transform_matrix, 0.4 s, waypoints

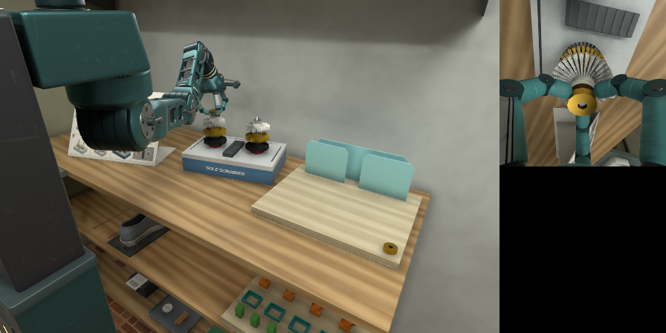R 645 275 1005, -1 0 -100, -100 8 1, 32, tips 0 -24 136, 21 12 135, -21 12 136. Base. Camera -215 -488 1366, 73 51 -45, 57 -82 0
matrix: -0.077 -0.997 -0.005 0.645 -0.997 0.077 -0.002 0.275 0.003 0.005 -1.000 1.005; gripper: 0.032; thumb: 0.000 -0.024 0.136; index: 0.021 0.012 0.135; middle: -0.021 0.012 0.136
base: 0.000 0.000 0.000

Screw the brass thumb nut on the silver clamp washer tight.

matrix: -0.542 -0.840 -0.002 0.646 -0.840 0.542 0.005 0.276 -0.003 0.004 -1.000 1.006; gripper: 0.038; thumb: 0.000 -0.027 0.136; index: 0.024 0.014 0.137; middle: -0.024 0.014 0.136
